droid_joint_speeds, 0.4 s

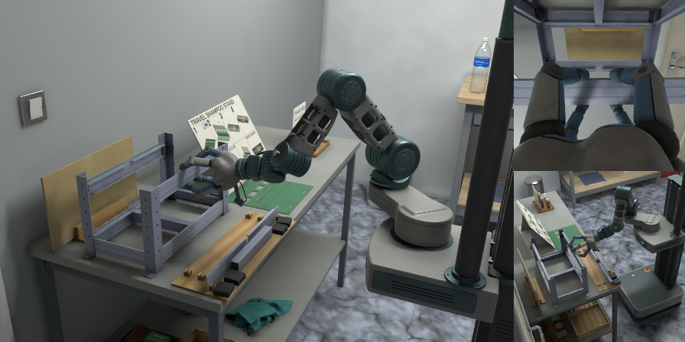R joints 45 -92 34 118 53 -30 2, 700 83 218, 97 2 -24, 15 71 69, 53, tips 0 -36 156, 36 0 156, 0 36 156, -36 0 156. Torso joints 583. Base. Camera -48 1274 791, 38 -84 -38, -91 -42 1

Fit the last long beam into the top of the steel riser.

[0.00, -0.02, 0.18, -0.03, 0.08, -0.08, 0.15, 0.76, 0.000, 0.000, 0.000, 0.000, -0.003, -0.002, 0.000, 0.000, 0.000, 0.000, 0.000, 0.000, 0.000, 0.000, 0.000, 0.000]
